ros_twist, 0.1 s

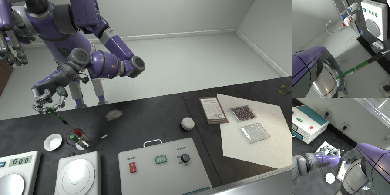R 355 26 384, 0 0 -100, 100 0 0, 96, tips 15 -12 123, 21 106 124, 4 106 125, -13 107 122. L 532 67 280, 99 13 -3, -13 99 1, 1, tips 17 -35 106, 19 -57 108, 6 -45 63, -10 -43 56. Camera 780 295 654, -54 17 -82, 22 97 5

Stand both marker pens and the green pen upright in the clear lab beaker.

right_twist: {linear: {x: 0.000, y: 0.000, z: 0.000}, angular: {x: 0.00, y: 0.00, z: 0.00}}
right_gripper: {position: 0.096}
right_thumb: {thumb_x: 0.000, thumb_y: 0.000, thumb_z: 0.000}
right_index: {index_x: 0.000, index_y: 0.000, index_z: 0.000}
right_middle: {middle_x: 0.000, middle_y: 0.000, middle_z: 0.000}
right_ring: {ring_x: 0.000, ring_y: 0.000, ring_z: 0.000}
left_twist: {linear: {x: 0.009, y: -0.008, z: -0.007}, angular: {x: -0.04, y: -0.06, z: -0.08}}
left_gripper: {position: 0.000}
left_thumb: {thumb_x: 0.000, thumb_y: 0.000, thumb_z: 0.000}
left_index: {index_x: 0.000, index_y: 0.000, index_z: 0.000}
left_middle: {middle_x: 0.000, middle_y: 0.000, middle_z: 0.000}
left_ring: {ring_x: 0.000, ring_y: 0.000, ring_z: 0.000}
